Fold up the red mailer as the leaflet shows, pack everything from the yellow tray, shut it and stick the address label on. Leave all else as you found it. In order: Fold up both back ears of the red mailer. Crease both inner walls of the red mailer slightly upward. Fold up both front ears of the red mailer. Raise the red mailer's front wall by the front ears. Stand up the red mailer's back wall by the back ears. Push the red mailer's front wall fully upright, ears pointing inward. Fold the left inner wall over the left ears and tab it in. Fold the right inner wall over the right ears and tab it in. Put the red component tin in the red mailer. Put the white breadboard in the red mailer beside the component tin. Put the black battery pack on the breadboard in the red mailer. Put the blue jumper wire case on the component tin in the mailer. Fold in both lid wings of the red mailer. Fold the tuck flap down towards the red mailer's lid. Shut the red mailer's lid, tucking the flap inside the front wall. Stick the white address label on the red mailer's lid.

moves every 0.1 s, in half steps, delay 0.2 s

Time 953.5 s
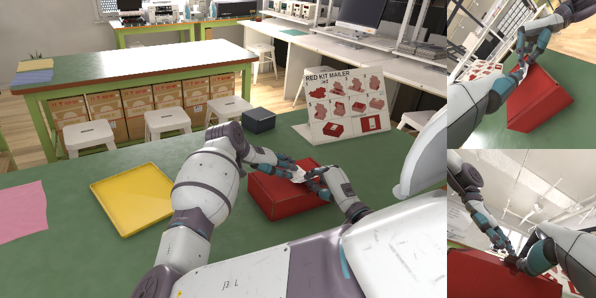C531 R564646441462547580498413550000t522552652i526567654m509556579e682652323 L525653449499597526408509462034t572372591i538323620m507311626e473620323

L501534503
L502524501i500501501
Li500503503
Li501504505m500502503
Lm500503504
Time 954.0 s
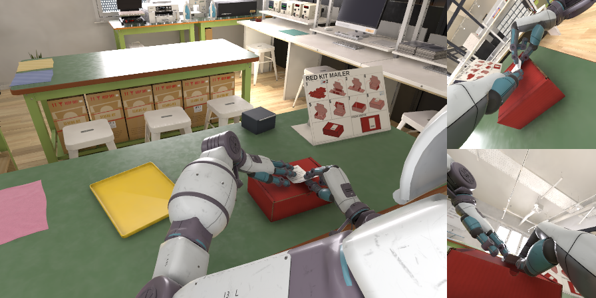C531 R564646441462547580497413550000t522552653i526567654m509556579e682652323 L523659448501596527408511462038t572372591i537320616m506308623e473622320

R499498502t503509496i501488495 L500510500
R500492504500496500500t501503499i500496499 Li502505507m501504504
R502484505500492500500t500499500i501500500 Li502506507m501504505
R504484506i500501500 Li502507508m501504505
R502490505i500501500 Lm501504505
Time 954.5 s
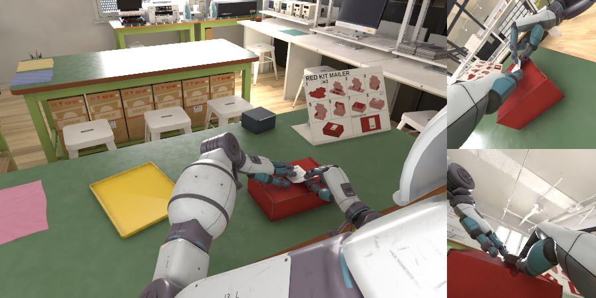C531 R564645441461547579497413550000t522551652i525567654m509556579e682652323 L524659448502596527408513462038t572372591i536320616m506309624e474622319

R499494502t500500499i500502500 Li503506507
R499494502t500499499i500504500 Li503507507
R499494504t500493499i499508500m500499504 Li503507508
R501492503t500488500i498511501m500499508 Li503508509m500504504
R503492497t500484499i498512500m500499508 Li502509509
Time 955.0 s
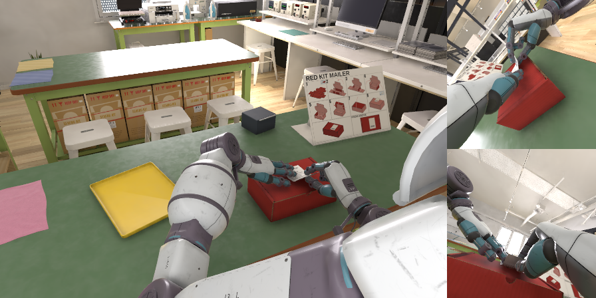C531 R565643442459547578496413550000t522547653i525569654m509556579e683652325 L524659448503596527408513462037t572372591i537320617m507310625e474622319

R504494489t500486499i498509500m500500504 Li502509509
R506494485t500491499m500500503 Li502509509
R507496483m500500503
R505498487 Li500509510
Rt500501500m500500503 Lm499503504
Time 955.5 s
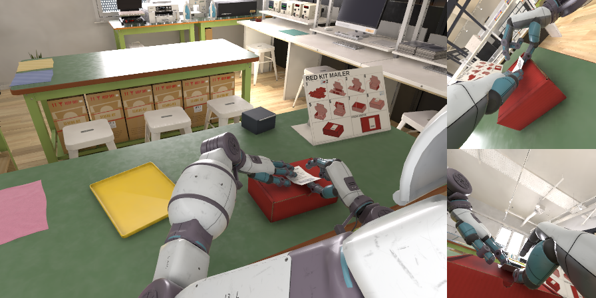C531 R565641441459547578496413549022t522527652i523584655m509554588e684652324 L524658448503596527408513462035t572372591i539322618m507311626e474622319

Rt500503500m500500503 Li499509510
Rt500504500
Rt499505500 Li498509510m499503503
R505500487t499505501
R512500475 Li498509510
